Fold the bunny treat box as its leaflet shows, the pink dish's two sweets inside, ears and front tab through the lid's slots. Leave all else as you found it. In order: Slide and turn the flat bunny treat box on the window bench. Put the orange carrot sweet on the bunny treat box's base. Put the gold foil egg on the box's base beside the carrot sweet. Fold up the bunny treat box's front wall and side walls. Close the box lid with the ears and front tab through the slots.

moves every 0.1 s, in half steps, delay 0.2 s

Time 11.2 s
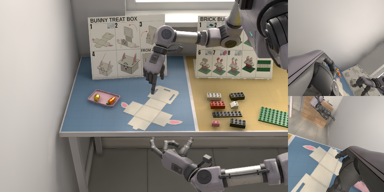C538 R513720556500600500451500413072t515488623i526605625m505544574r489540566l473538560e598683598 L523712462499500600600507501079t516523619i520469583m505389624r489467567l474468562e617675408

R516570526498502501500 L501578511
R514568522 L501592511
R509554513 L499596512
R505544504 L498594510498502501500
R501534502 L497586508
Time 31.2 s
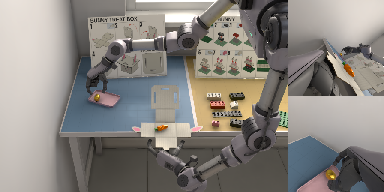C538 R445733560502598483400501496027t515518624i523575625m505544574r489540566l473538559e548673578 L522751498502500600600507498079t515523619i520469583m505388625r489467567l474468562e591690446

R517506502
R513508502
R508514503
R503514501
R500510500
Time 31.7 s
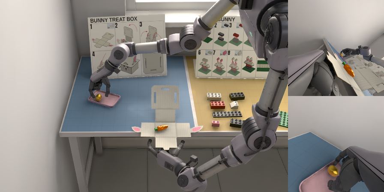C538 R448737561501598483400501497027t515518624i523576625m505544574r489540566l473538559e551675579 L522751498502500600600507498079t515523619i520469583m505388625r489467567l474468562e591690446

hold
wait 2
Rt500501500i500499500
Rt500504500i500496500
hold
Rt500504500i500496500
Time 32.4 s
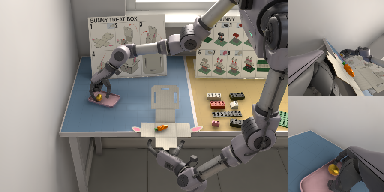C538 R449739561501598483400501497027t515518624i523576625m505544574r489540566l473538559e550675578 L522751498502500600600507498079t515523619i520469583m505388625r489467567l474468562e591690446

Rt500504500i500496500
hold
Rt500504500i500496500
Rt500504500i500496500
hold
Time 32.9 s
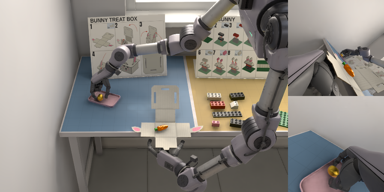C538 R449739561501598483400501497019t515523624i522569625m505544574r489540566l473538559e550675578 L522751498502500600600507498079t515523619i520469583m505388625r489467567l474468562e591690446

Rt500504500i500496500
Rt500502499i500498499
Rt501506498i500494498m500500497r500500498l500500498
R500498500t501507498i500493498r500500497
R500478500t501508499m500500497l500500497
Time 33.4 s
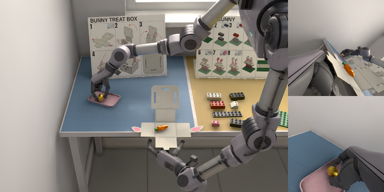C538 R449739561501598483400501497014t515526624i522566626m505544574r489540566l473538559e550675578 L522751498502500600600507498079t515523619i520469583m505388625r489467567l474468562e591690446

R502456499501498502500t501507499m500500497r500500497
R512446489501492502500i499493498m500500497r500500497l500500498
R527452474501484502500t501508498i499492498m500500497l500500498
R545472456501474502500i499491498m500500497r500500497l500500498
R556490443502466504500t502510498i499490498m500500497l500500498
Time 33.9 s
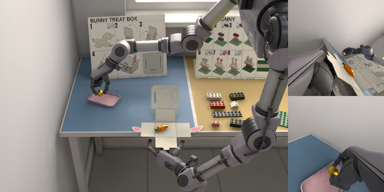C538 R450732560501599483400500495012t515528624i522566625m505544569r489540562l473538556e553676579 L521751498502500600600507498079t515523619i520469583m505388625r489467567l474468562e591690446

R562498438502464504500i499489497m500500497r500501497l500501498
R564500437502462504500t502511498m500500497l500501498
R564500437502462504500m500500497r500501498l500501498
R564500437502462504500
R564498437501462502500
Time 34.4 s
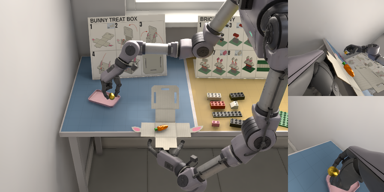C538 R465728546502599486406497466012t514528624i522565625m505544565r488541558l473538553e565683575 L522751498502500600600507498079t515523619i520469583m505388625r489467567l474468562e591690446

R566498436501462502500t503511497m500501499r500501499l500501499
R563500440500462504500
R566500440500462504500
R566500449502462504500
R567502456502462504500
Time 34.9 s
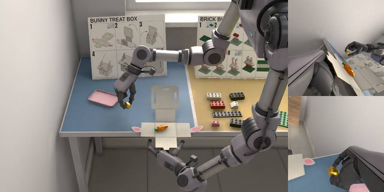C538 R482727529502599489424494435012t514528624i522565625m505545562r488542556l472539551e576687567 L521751498502500600600507498079t515523619i520469583m505388625r489467567l474468562e591690446

R568504462502462504500
R569504468501462502500
R568502471501462502500
R569502473502462504500
R571504472502462504500
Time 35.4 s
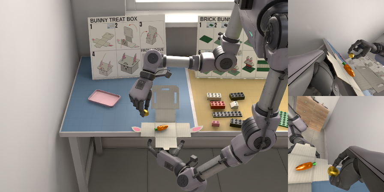C538 R501728518502600491452493413012t514528624i522565625m505545562r488542556l472540551e586689559 L522751498502500600600507498079t515523619i520469583m505388625r489467567l474468562e591690446

R569506473504464503500
R569508473504462503500
R567512473502464504500
R550528478501474502500
R528542485500486500500
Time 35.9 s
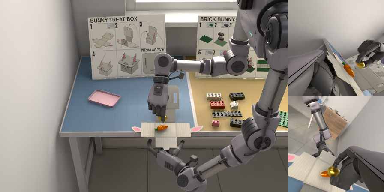C538 R520729511500600494485494401012t514528624i522565625m505545562r488542556l472540551e597689551 L522751498502500600600507498079t515523619i520469583m505388625r489467567l474468562e591690446

R511544494502496499500
R502532504506500499500
R499520514509500500500t504511498i499489497r500501500l500501500
R498510517509500500500
R498502513
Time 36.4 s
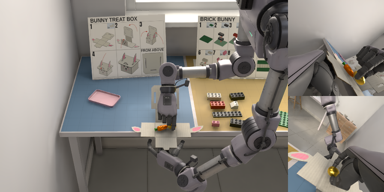C538 R527738508500600497497497400012t514528624i522565625m505545562r488542556l472540551e601688548 L521751498502500600600507498079t515523619i520469583m505388625r489467567l474468562e591690446

hold
hold
hold
Rt501505499i499494499 Lt501499501
Rt500501500i500499500
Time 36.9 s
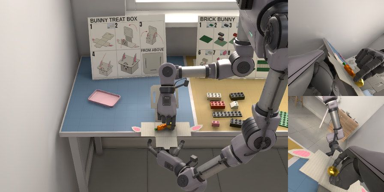C538 R527739510500600501497501400012t516528625i522565626m505545562r488543556l472540551e601689549 L522751498502500600600507498079t515523619i520469583m505388625r489467567l474468562e591690446

Rt500499500i500501500 Lt500499500
Lt500501500
Rt500499500i500501500
Rt500499500 Lt500499500
Rt500497500i500502500 Lt500502499
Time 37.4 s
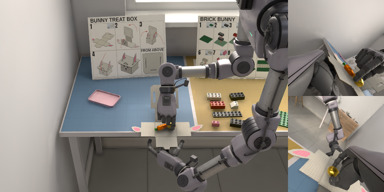C538 R527739510500600501497501400015t515526625i522567626m505545562r488543556l472540551e601689549 L522751498502500600600507498077t516521620i520469583m505388625r489467567l474468562e591690446

hold
Lt500499501
Rm500499505r500498504l500498504 Lt500499501
Rm500498507r500499505l501497505 Lt500499500
Rm500499508r500499505l501498506 Lt500501499
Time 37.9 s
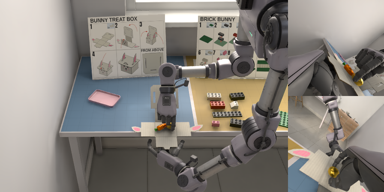C538 R527739511500600501497501400019t515523625i522569626m505545562r488543556l472540551e601689549 L522751498502500600600507498078t516522619i520469583m505388625r489467567l474468562e591690446

R501504502m500500506r500499505l500499505
R501508502m500500505r500499505
R499510503r500499504l500500502 L499490503500498500500t500501500
R499512503 L499472507500494500500t500499501
R499512503 L502458508500492500500
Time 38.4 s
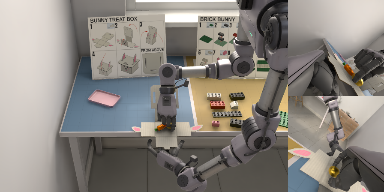C538 R527741511500600501498501400018t515523625i522569626m505543573r489541565l473538559e601689549 L521750498502500600600507498079t516522619i520469583m505388625r489467567l474468562e593690446

Rt499501500 L503450505t500501500i500500501
L503450505
L503454510t502501499
Rt499502499 L504464516t505499500
L502474521t507499501
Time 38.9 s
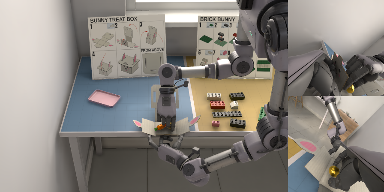C538 R526740511500600500498500400018t516523625i522568625m505543574r489540566l473538559e601689549 L522740499499501600600507501077t514521620i520469583m505389625r489467567l474468562e607689447

L500486518t507496502i500499501m500502500
Lm500503500
Lt502498501
hold
hold
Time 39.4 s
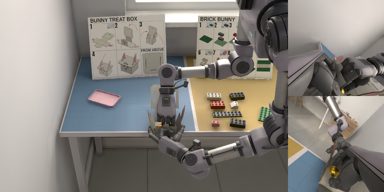C538 R526741511500600500497500400017t515524624i522568625m505543574r489540566l473538559e601689550 L522735502498500600600507501075t521519620i520468583m505388624r489467567l474468562e610689449

L506500506500502500500
L511502508
Rt499502500 L515502508
Ri500502500 L518502504
L513500502
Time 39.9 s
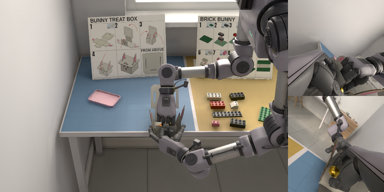C538 R526741511500600500497500400017t515524624i522568625m505543574r489540566l473538559e601689550 L523735503499500600600508501077t521520620i520468584m505388624r489467567l474468562e611689449

Lt500504498i500501499m500500501
Rt500501500 Lt501503499i500502498m500503502
Rt500506499i499494499m500500499r500500499l500500499 Lt502501499m500503502
Rt501512498i499488498m500500497r500500497l500500497 Lt503497501i500502498m500502501
Rt501515496i499485496 Lt494488505i500501500m500505502
